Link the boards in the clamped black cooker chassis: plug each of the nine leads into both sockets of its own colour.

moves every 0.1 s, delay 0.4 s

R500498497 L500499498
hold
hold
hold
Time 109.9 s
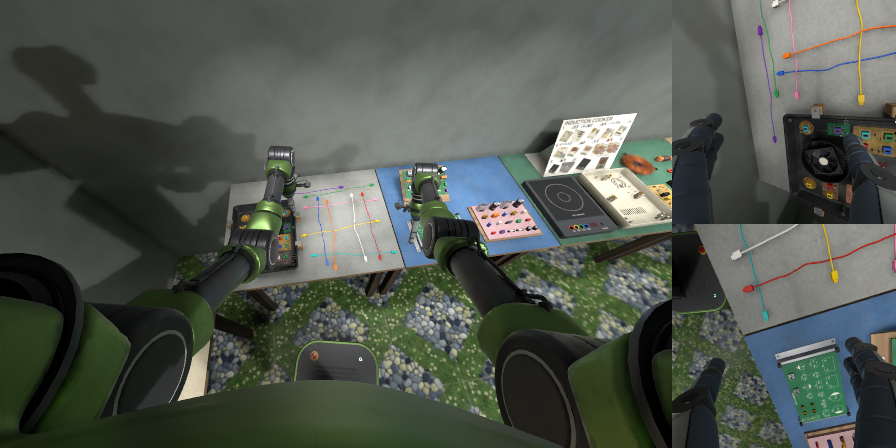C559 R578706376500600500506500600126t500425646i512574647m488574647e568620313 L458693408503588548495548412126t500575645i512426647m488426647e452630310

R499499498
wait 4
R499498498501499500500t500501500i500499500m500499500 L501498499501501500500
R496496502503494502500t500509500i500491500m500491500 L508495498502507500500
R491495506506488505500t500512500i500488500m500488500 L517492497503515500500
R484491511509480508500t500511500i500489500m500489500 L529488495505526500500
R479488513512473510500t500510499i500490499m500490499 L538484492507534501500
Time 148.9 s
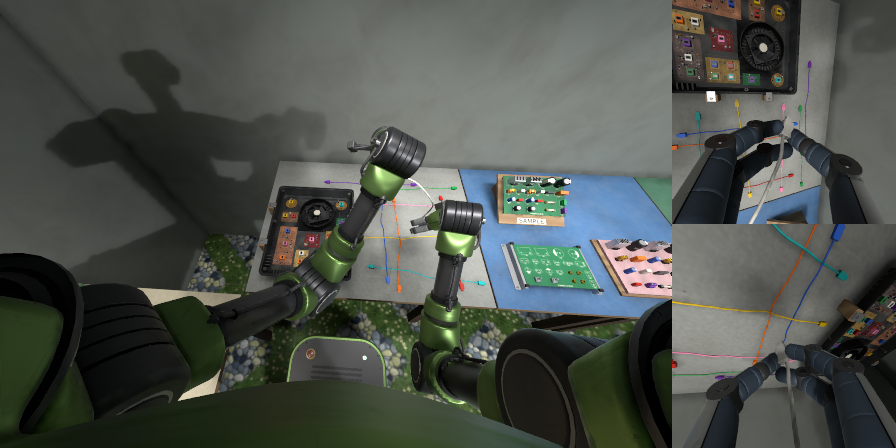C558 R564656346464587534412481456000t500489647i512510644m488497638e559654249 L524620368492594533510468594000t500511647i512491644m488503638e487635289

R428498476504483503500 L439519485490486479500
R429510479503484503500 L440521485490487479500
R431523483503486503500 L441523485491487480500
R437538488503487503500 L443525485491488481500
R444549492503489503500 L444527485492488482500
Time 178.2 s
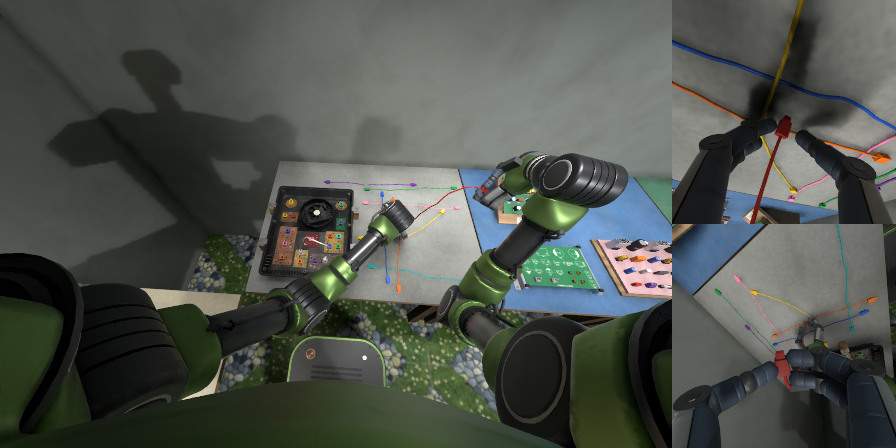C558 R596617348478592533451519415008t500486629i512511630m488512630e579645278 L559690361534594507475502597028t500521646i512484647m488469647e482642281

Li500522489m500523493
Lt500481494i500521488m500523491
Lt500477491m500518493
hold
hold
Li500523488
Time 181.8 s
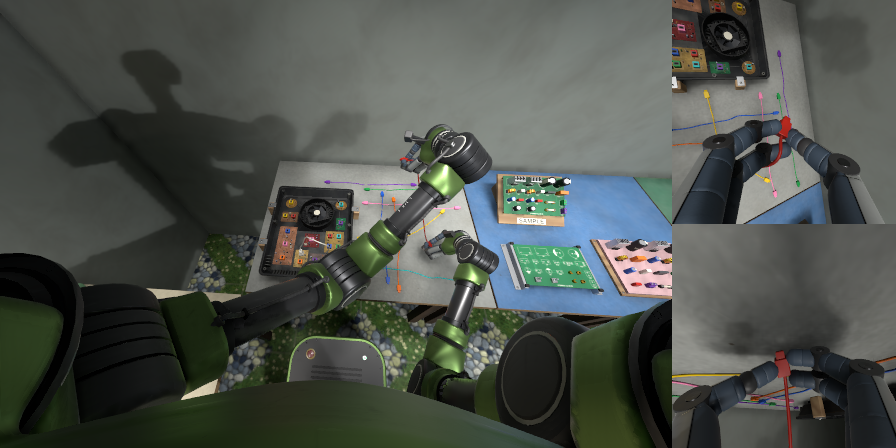C558 R587693347459584536434500425008t500486629i512511631m488511630e556655238 L554619378474584548529460587000t500510647i512489644m488501639e504622291

Rt500495500i500505500m500505500
Rt500495500i500507500m500506500
Rt500497500
hold
hold
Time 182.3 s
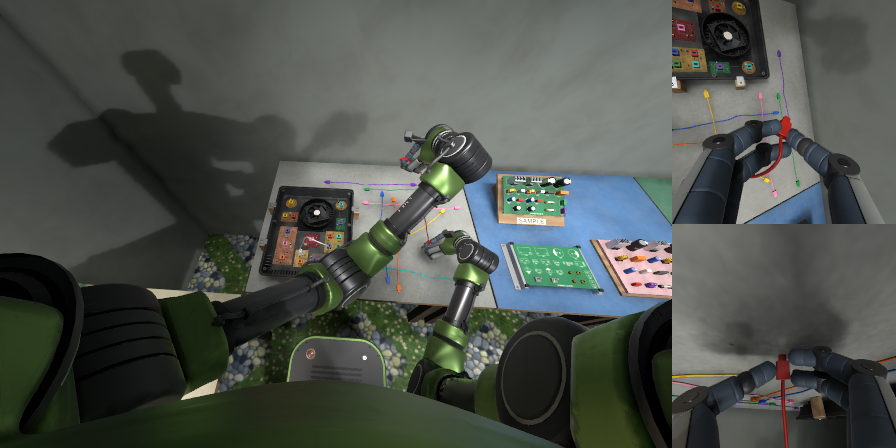C558 R587693347459584536434500425013t500483629i512513631m488514630e556655238 L554618378474584548528460587000t500510647i512489644m488501639e504622291

R500498499
R504491495
R507482491499501499500
R504467492491507499500
R499456496482515498500
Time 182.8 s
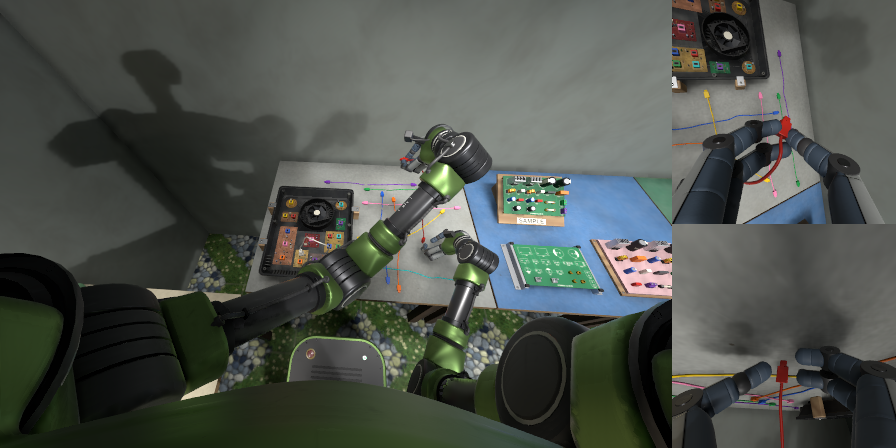C558 R587693347459584536434500425023t500479629i512519631m488519630e556655238 L554618378474584548528460587000t500510647i512489644m488501639e504622291

R493452501478523497500
R490456504480527497500
R489464504486524497500
R491473503491518498500
R494484501
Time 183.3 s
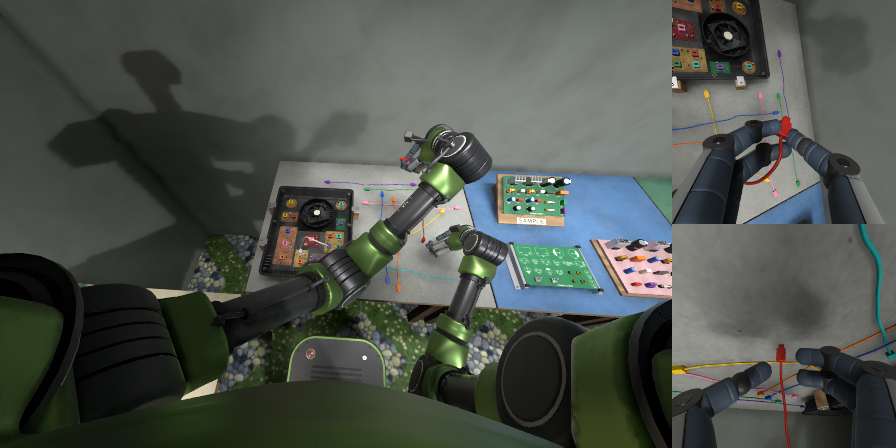C558 R588682345463588530427492432023t500479629i512519631m488519630e557655241 L554618378474584548528460587000t500510647i512489644m488501639e504622291

R497492500498504499500
hold
hold
hold
Rt500503502i500497501m500497501
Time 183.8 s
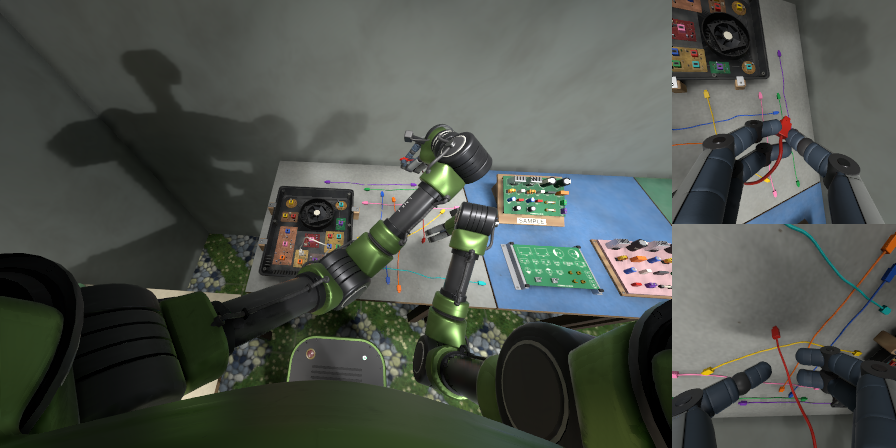C558 R585670346474594523411486457023t500479629i512519631m488519630e561654251 L554618378474584548528460587000t500510647i512489644m488501639e504622290

hold
Rt500503502i500497501
Rt500503502i500497501m500497501
Rt500503502i500497501
Rt500503502i500497501m500498501
Rt500503502i500497501m500500502
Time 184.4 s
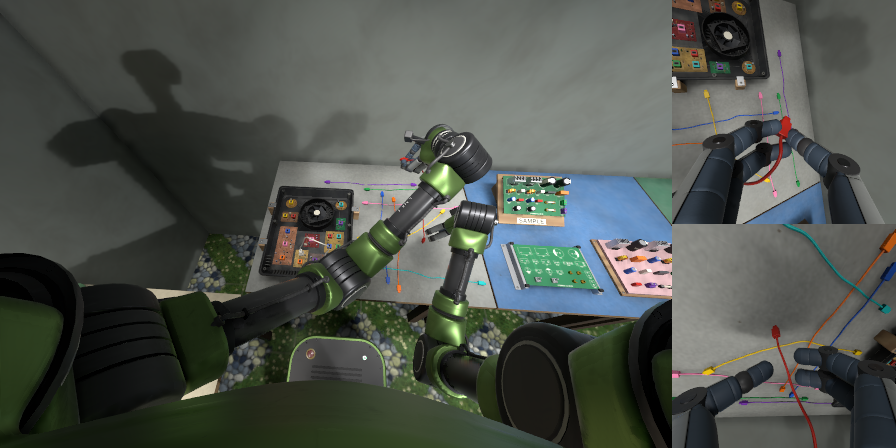C558 R585670346474594523411486457019t500482631i512517632m488517631e561654252 L554618378474584548528460587000t500510647i512489644m488501639e504622291

Rt500503502i500497501
Rt500502502i500497501m500501502
Rt500500503i500497501m500501502
Rt500499503i500497501m500501502
Rt500498503i500497501m500501502
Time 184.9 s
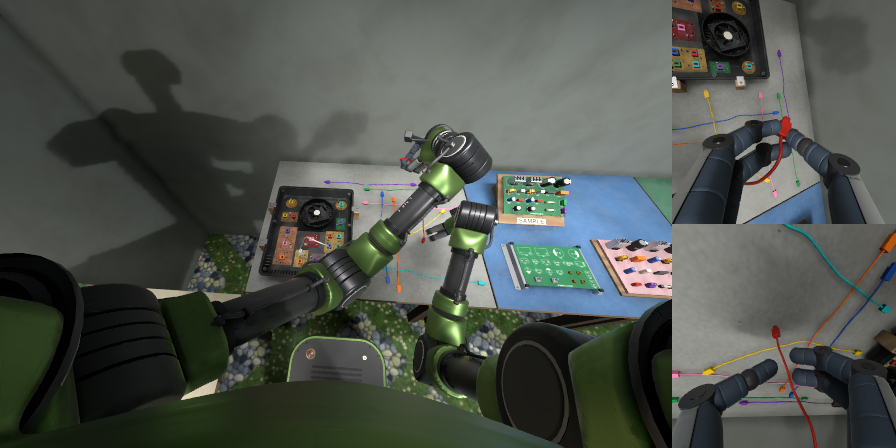C558 R585670346474594523411486457012t500486634i512514633m488515633e561654252 L554618378474584548528460587000t500510647i512489644m488501639e504622291

Rt500497503i500497501m500502502
Rt500496503i500497501m500502502
Rt500496503i500497501m500502502
Rt500496503i500497501m500502502
Rt500496503i500498501m500502502
Rt500496503i500499502m500502502
Rt500496503i500501502m500502502
Rt500496502m500502502
Ri500502502m500502502
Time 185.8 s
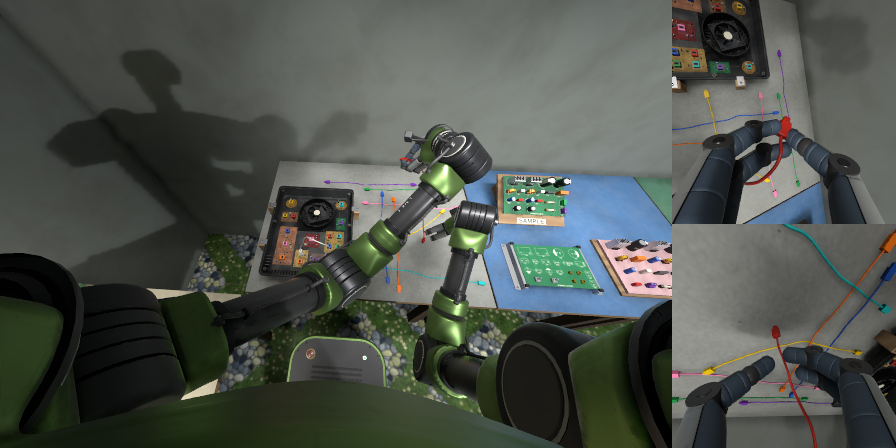C558 R585670346474594523411486457015t500481642i512507636m488519638e561654252 L554618378474584548528460587000t500510647i512489644m488501639e504622291

Rt500498501i500502502m500502502
Ri500502502m500502502
Ri500502502m500503502
Ri500502502
Ri500502502m500503502
Ri500502502
Ri500502502m500503502
R499501500500501501500i500506504m500504502
R501513501500503503500i500505504
R502528503501505506500
R503543506501507509500
R501549509501508510500
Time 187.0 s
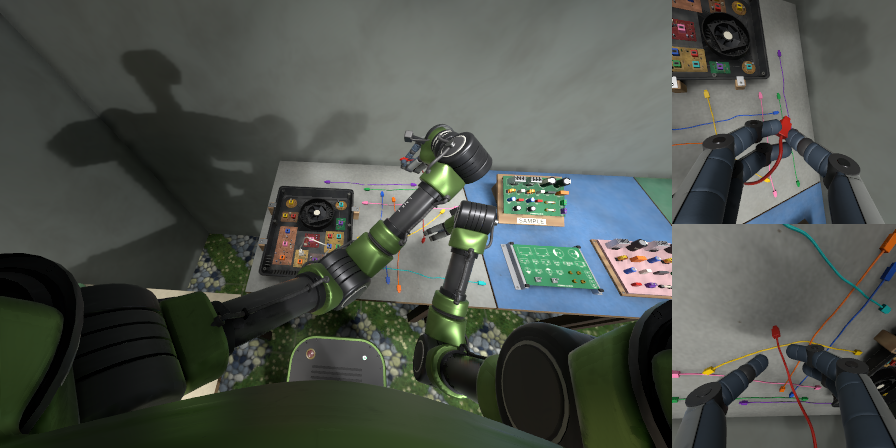C558 R585670346474594523411486457028t500474646i512511643m488527645e561654252 L554618378474584548528460587000t500510647i512489644m488501639e504622291

R496541512501506508500
R491528513501504504500
R491514510
hold
hold
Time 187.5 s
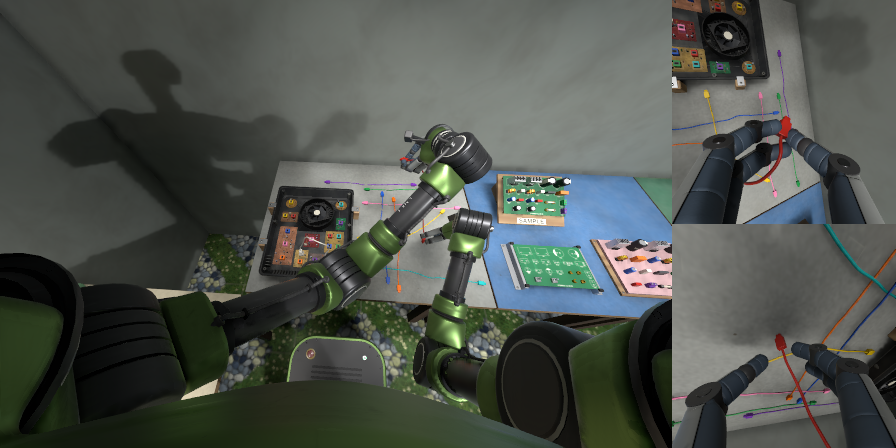C558 R586682349467591525410478464032t500474646i512517647m488530646e561654250 L554618378474584548528460587000t500510647i512489644m488501639e504622291

hold
hold
Rt500520498i500481492m500487501
Rt500522497i500478490m500478494
Rt500521496i500479489m500478493
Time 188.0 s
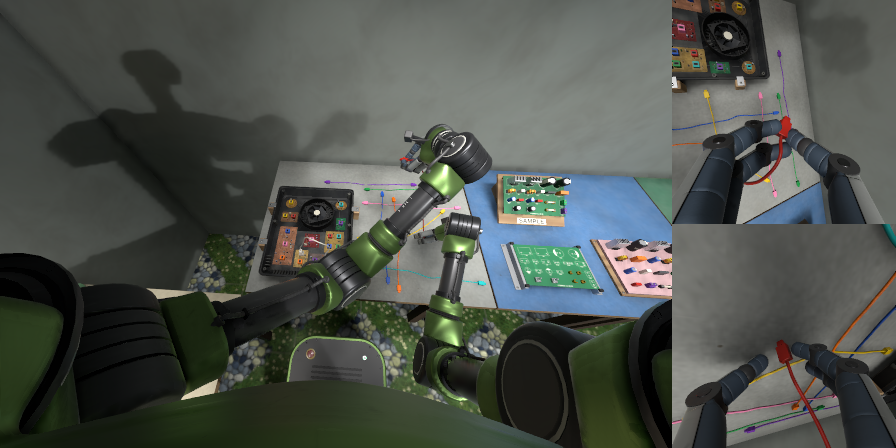C558 R584690352465590527409475467032t500474646i512517647m488530646e561654251 L554618378474584548528460587000t500510647i512489644m488501639e504622290

Rt500521494i500479488m500478492
Rt500524491m500482494
hold
Ri500478487m500491496
hold
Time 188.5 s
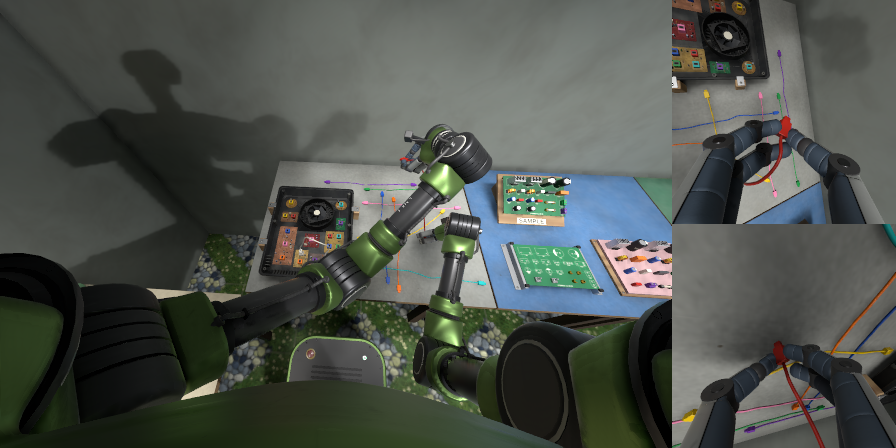C558 R584690352465590527409475467006t500486646i512508643m488510641e561654251 L554618378474584548528460587000t500510647i512489644m488501639e504622290

hold
R494485500 L486499499
R489469500500499500500 L471500499
R481449500501497500500 L451501500499498497500
R475436500502495501500 L438501500497496493500
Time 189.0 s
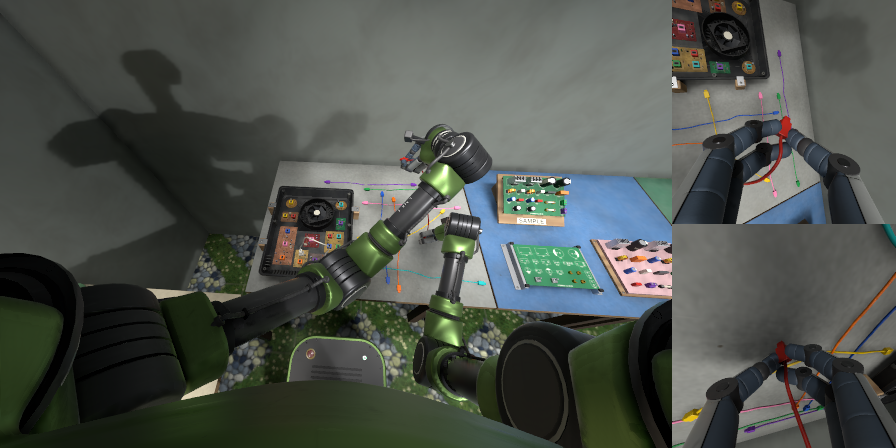C558 R584690352465590527409475467000t500489647i512510644m488498638e561654251 L554618378474584548528460587000t500510647i512489644m488501639e504622291

R466430499503492502500 L430501501495493488500
R459431499504489503500 L427501501493491484500
R449438499505486503500 L426503501492489481500
R441447500506485503500 L426505500491487478500
R433458500506484504500 L427507500490486476500
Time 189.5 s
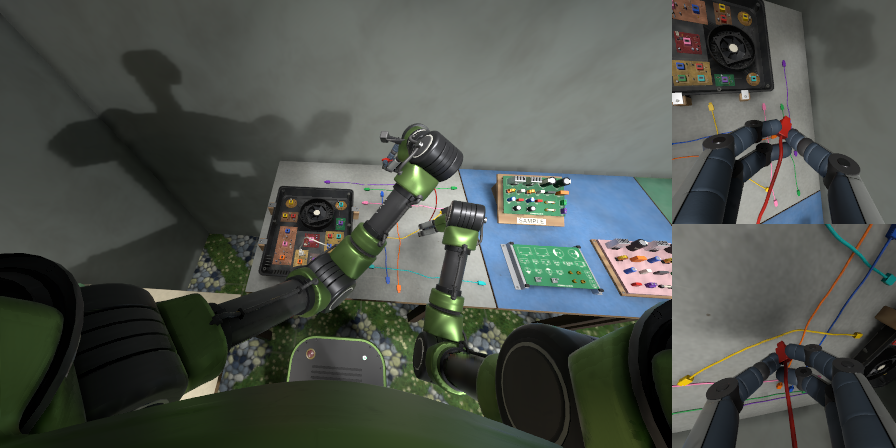C558 R577673353464589527410475463000t500489647i512510644m488498638e561654254 L538619378477586545524460588000t500510647i512489644m488502639e497629290

R427468500506483504500 L427510500489486475500
R422479500506483504500 L427514501489485475500
R420489500507484504500 L427517501489485475500
R421502500507484504500 L429520501489485475500
R424515500506485504500 L430523500489486475500
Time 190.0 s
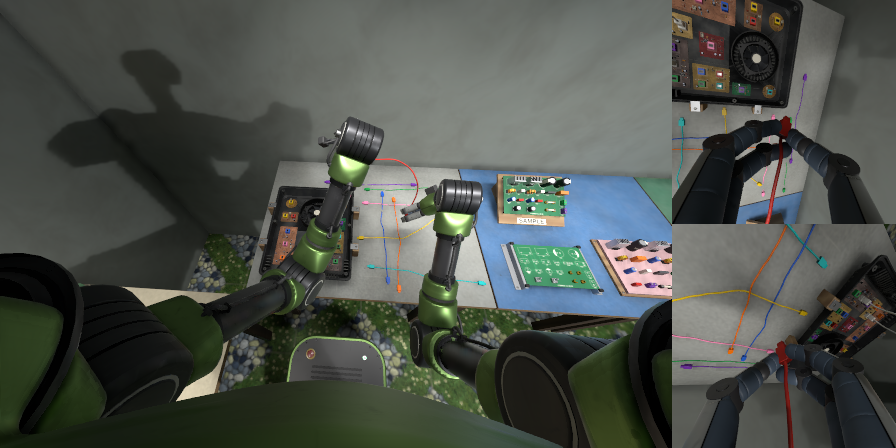C558 R554649353455585526421475444000t500489647i512510644m488498638e560652261 L508622378499595532497468595000t500510647i512489644m488502639e479637293

R430532500505487504500 L431525500489486476500
R438547501505489504500 L432528500490487477500
R448559501504492503500 L434530500491488480500
R457564501502495502500 L435530499493490483500
R469557501 L441528499495492488500
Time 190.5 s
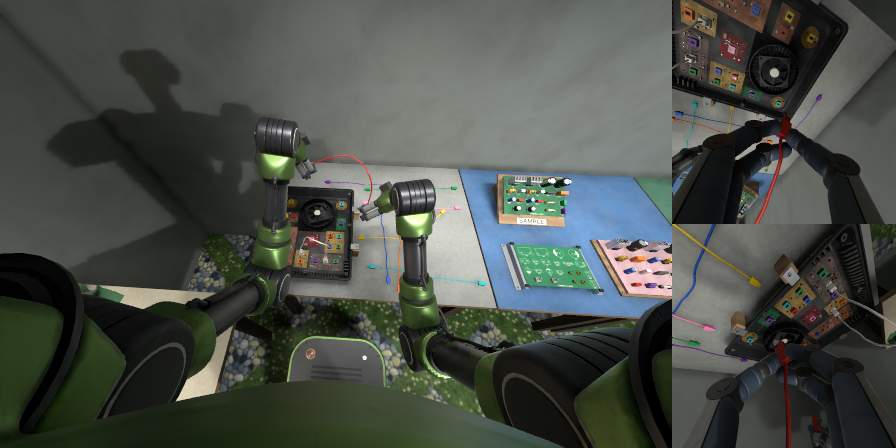C558 R521649353445581522437478425000t500489647i512510644m488498638e555652261 L479630378529594519469490594000t500510647i512489644m488502639e459642294

R480545500 L447524499497495492500
R489531500501500500500 L459519499
R493521499 L470514500
R497512499 L483508499
hold
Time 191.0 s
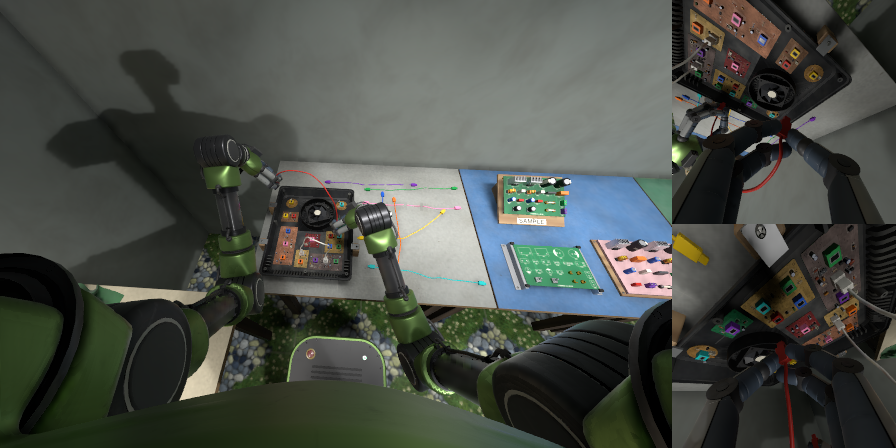C558 R501672354441579519446479419000t500489647i512510644m488498638e554654254 L452642379551585515455511588000t500510647i512489644m488502639e443646288

hold
L500499499
hold
hold
hold
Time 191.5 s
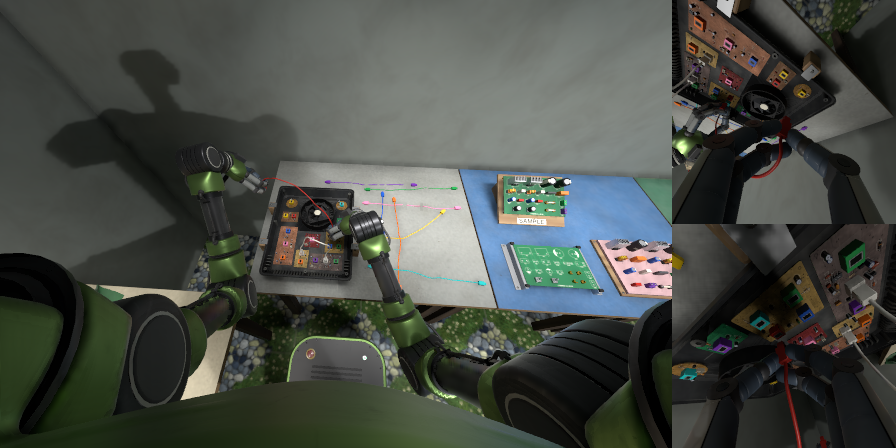C558 R499679354441578519446479419000t500489647i512510644m488498638e554654252 L442647379552584515454513588000t500510647i512489644m488502639e439646285

hold
R501500500
R502500500 L501498499
hold
R501499499 L501499499
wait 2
R498503499500499497500 L501499499
R496507499501499495500
R495508499501501495500
R496507499501504497500
R498505499500506499500
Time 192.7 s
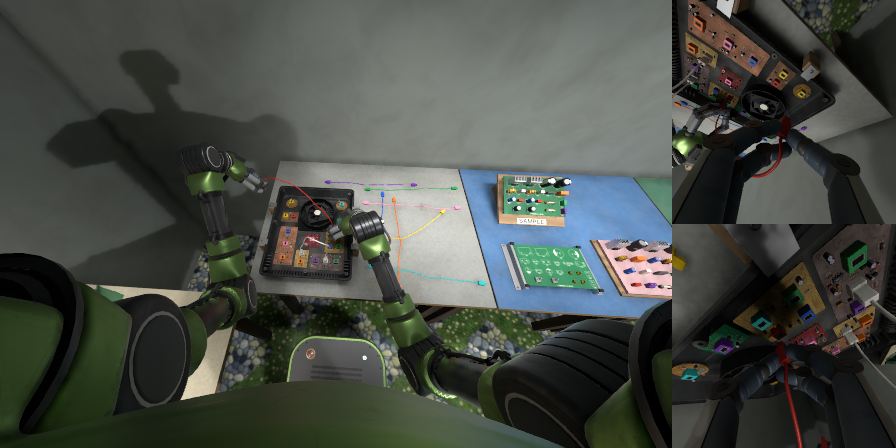C558 R499679354441578519446479419000t500489647i512510644m488498638e554654252 L442647379552584515454513588000t500510647i512489644m488502639e439646285

R499504499500508500500
R500502499500509500500
R500502499500508500500
R500502499500499500500
R500503499500488500500
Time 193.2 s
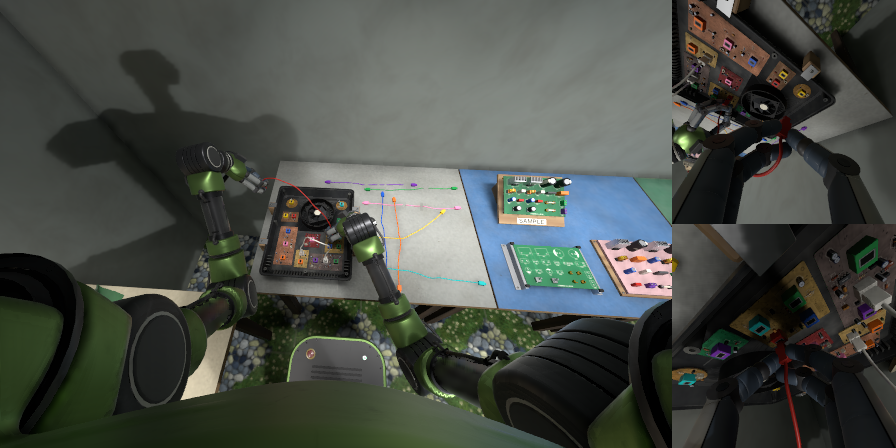C558 R497682354446581522442483420000t500489647i512510644m488498638e554654252 L442647379552584515454513588000t500510647i512489644m488502639e439646285

R501503500500481500500
R501503500500481500500
R501505499500492500500
R501506498500505500500
R501508498500510500500
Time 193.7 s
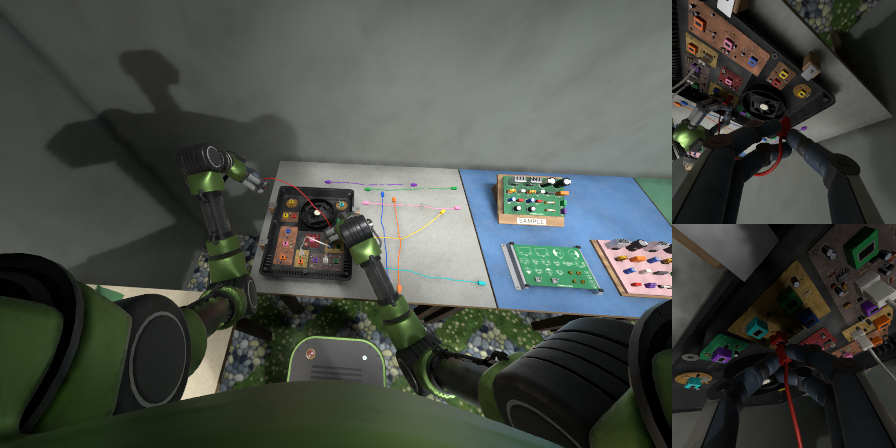C558 R497683355447581525438483424000t500489647i512510644m488498638e554654252 L442647379552584515454513588000t500510647i512489644m488502639e439646286

R500509498
R501511498499502500500
R500513498499499499500
R501514498499498499500
R500513498
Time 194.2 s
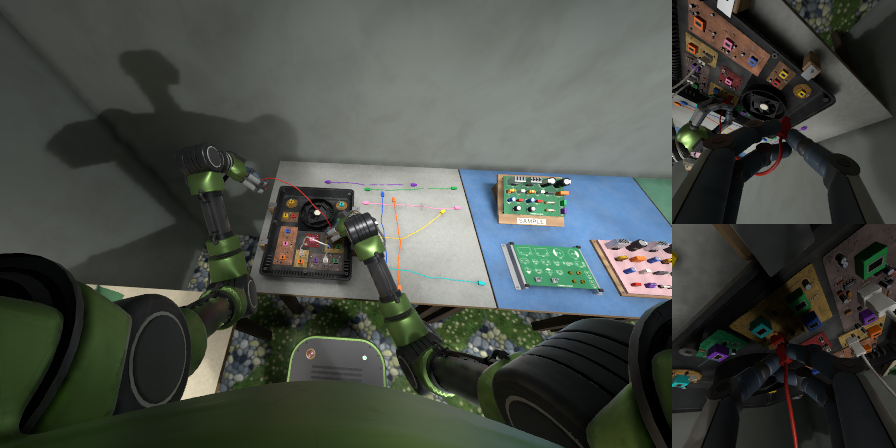C558 R497683355445581520446483418000t500490646i512510643m488498638e554654253 L442647379552584515454513588000t500510647i512489644m488502639e439646286

Rm500496498
Rm500493497
R501506498m500491496
R501502498m500489495
R501501498m500487493
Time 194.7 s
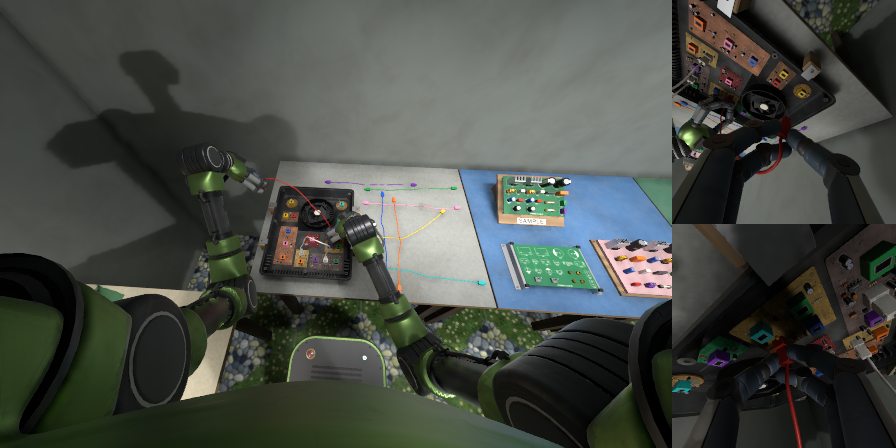C558 R497685355445581520445483418000t500490646i512510643m488498637e554654253 L442647379552584515454513588000t500510647i512489644m488502639e439646286

Rm500495497
hold
hold
hold
hold
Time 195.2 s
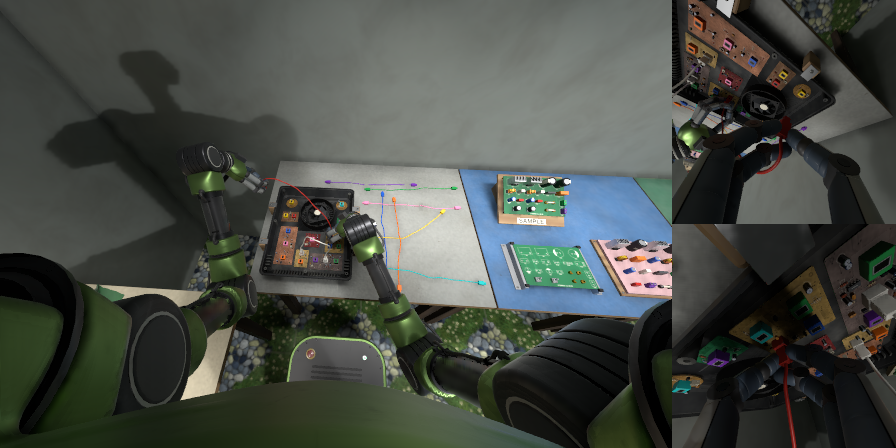C558 R497685355445581520445483418000t500490646i512510643m488496638e554654253 L442647379552584515454513588000t500510647i512489644m488502639e439646286

R500500498
R501498498
R501497498
R501497498
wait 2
Rt500488499i500512499m500521509
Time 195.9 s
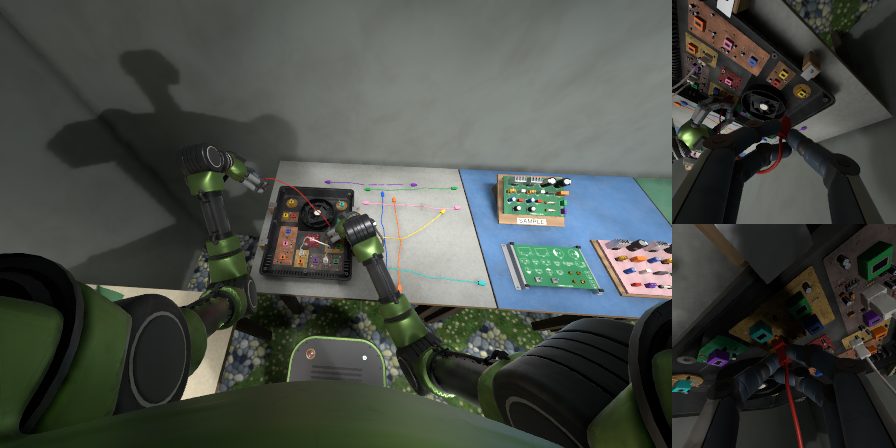C558 R497684355445581520445483418000t500489647i512510643m488496638e554654252 L442647379552584515454513588000t500510647i512489644m488502639e439646286

Rt500486497i500510497m500520508
R501497499t500489495i500510497m500520507
Rt500488498i500509500m500518503
R500499500t500498501i500501504m500518502
Rt500501503i500496504
Rt500505502i500494503
